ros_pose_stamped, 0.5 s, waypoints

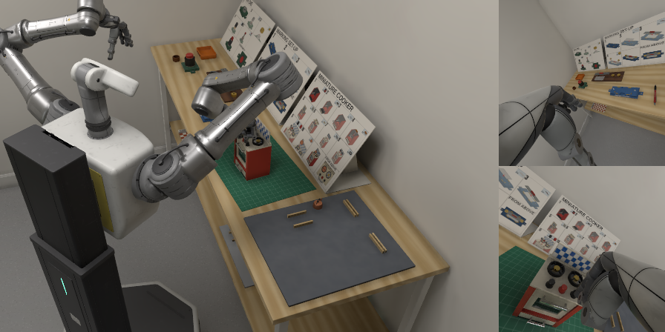R 533 -143 167, 13 -11 -98, 74 -65 17, 0, tips 22 48 87, 19 50 134, 6 47 80, -11 44 71. L 464 381 379, 0 0 -100, -95 -32 0, 104, tips 9 10 133, 25 -112 135, 6 -113 135, -11 -113 131. Base. Camera -575 -926 1148, 64 44 -63, 59 -81 3
right_pose: {position: {x: 0.5327, y: -0.1434, z: 0.1672}, orientation: {x: 0.907, y: 0.412, z: 0.037, w: 0.080}}
right_gripper: {position: 0.0000}
right_thumb: {thumb_x: 0.0225, thumb_y: 0.0478, thumb_z: 0.0870}
right_index: {index_x: 0.0191, index_y: 0.0499, index_z: 0.1339}
right_middle: {middle_x: 0.0063, middle_y: 0.0473, middle_z: 0.0800}
right_ring: {ring_x: -0.0107, ring_y: 0.0436, ring_z: 0.0713}
left_pose: {position: {x: 0.4638, y: 0.3810, z: 0.3791}, orientation: {x: -0.811, y: 0.585, z: -0.001, w: 0.000}}
left_gripper: {position: 0.1037}
left_thumb: {thumb_x: 0.0088, thumb_y: 0.0099, thumb_z: 0.1331}
left_index: {index_x: 0.0249, index_y: -0.1125, index_z: 0.1348}
left_middle: {middle_x: 0.0065, middle_y: -0.1126, middle_z: 0.1353}
left_ring: {ring_x: -0.0114, ring_y: -0.1133, ring_z: 0.1313}
base: {forward: 0.0000, left: 0.0000, turn_left: 0.000}

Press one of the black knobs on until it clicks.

right_pose: {position: {x: 0.5324, y: -0.1436, z: 0.1546}, orientation: {x: 0.907, y: 0.413, z: 0.034, w: 0.078}}
right_thumb: {thumb_x: 0.0225, thumb_y: 0.0481, thumb_z: 0.0869}
right_index: {index_x: 0.0181, index_y: 0.0519, index_z: 0.1349}
right_middle: {middle_x: 0.0063, middle_y: 0.0472, middle_z: 0.0808}
right_ring: {ring_x: -0.0106, ring_y: 0.0435, ring_z: 0.0717}
left_pose: {position: {x: 0.4646, y: 0.3809, z: 0.3783}, orientation: {x: -0.811, y: 0.585, z: 0.000, w: 0.000}}
